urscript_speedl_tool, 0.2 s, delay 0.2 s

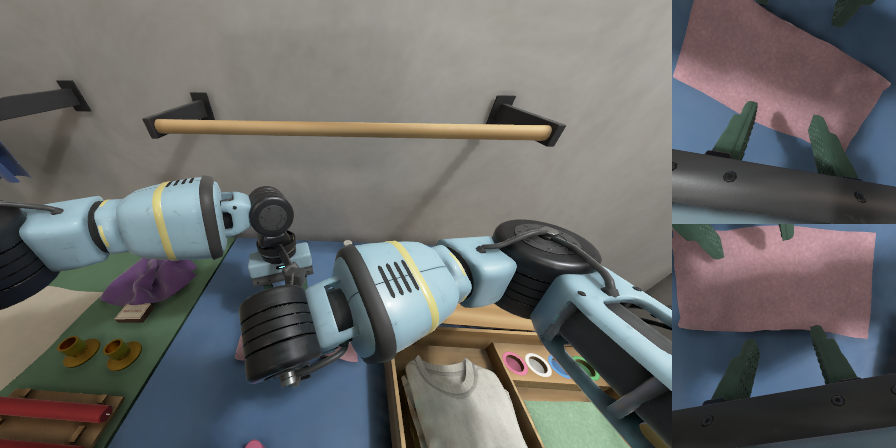R -63 417 176, -3 95 32, 97 -5 25, 53. L -97 417 273, 7 98 -18, -96 2 -26, 53. Base. Head 0 38. Camera 481, 0 61 79, 100 0 0

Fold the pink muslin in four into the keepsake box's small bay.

speedl(in_tool([0.014, -0.015, 0.033, -0.04, 0.03, 0.33]), a=5) # right
rq_move(133) # right
speedl(in_tool([-0.002, -0.020, 0.029, -0.10, 0.05, 0.30]), a=5) # left
rq_move(132) # left
set_base([0.000, 0.000, 0.00])
set_head([0.00, 0.00])
